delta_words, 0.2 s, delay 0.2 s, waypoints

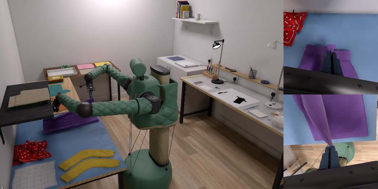R -491 908 1993, 12 91 -40, -38 42 83, 2. L -828 971 1742, -50 74 -45, -39 27 88, 4. Base. Camera 1065, 0 40 92, 100 0 0

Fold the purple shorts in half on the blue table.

R left 2 down 6 away 5 tipaway 1 close 2 L left 2 down 4 away 4 tipaway 0 close 4 B500500500
